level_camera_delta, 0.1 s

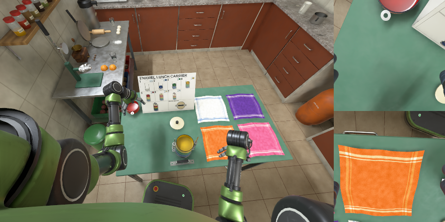R 369 790 227, 0 100 -1, -97 0 -23, 126, tips 0 -75 146, 12 74 147, -12 74 147. L -220 779 512, 0 100 -1, 85 0 53, 126, tips 0 75 145, 12 -74 147, -12 -74 146. Base. Camera 1792, 0 85 53, 100 0 0

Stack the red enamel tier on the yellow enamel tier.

L463518542501480501500t500500500i500500500m500500500 B500500500
